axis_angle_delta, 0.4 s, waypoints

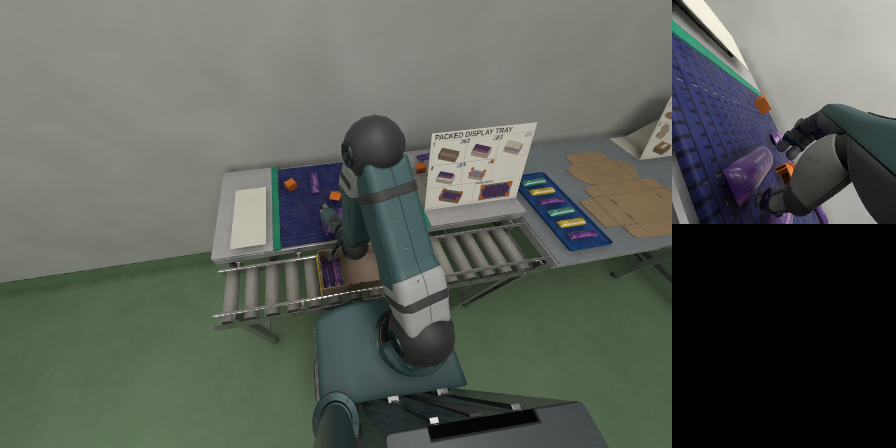R 513 127 900, 57 -5 -82, 74 48 48, 50, tips 15 14 124, 21 79 126, 4 79 125. Base. Head -7 56. Camera 12 164 1610, 56 -7 -83, -12 -99 0

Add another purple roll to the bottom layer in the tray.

position: -0.2 5.1 -1.3; rotation: -0.28 0.84 0.47 12.2; gripper: 5.0; thumb: 0.0 0.0 0.0; index: 0.0 0.0 0.0
base: 0.0 0.0 0.0
